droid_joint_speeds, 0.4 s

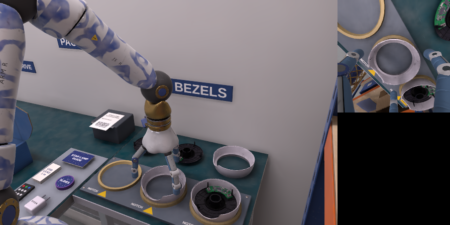R joints 9 30 -43 119 30 43 24, 340 -270 70, -1 2 -100, -8 -100 -1, 132, tips 0 -74 147, 64 37 147, -64 37 147. Torso joints 500. Base. Camera -236 -281 557, 88 -3 -47, -6 -100 -6

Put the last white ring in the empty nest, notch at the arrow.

[-0.10, -0.25, -0.01, 0.20, -0.05, -0.45, -0.19, 0.21, 0.000, 0.032, 0.000, -0.022, -0.016, 0.000, 0.027, -0.016, 0.000, 0.000, 0.000, 0.000, 0.000]
